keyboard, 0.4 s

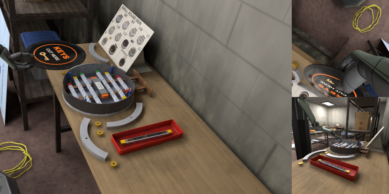R -519 906 1451, 89 0 46, 0 100 0, 30, tips 19 32 149, 27 81 150, 5 81 150, -16 81 145. Base. Camera 908, 9 59 80, 99 -16 0

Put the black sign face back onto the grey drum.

> d9 w5
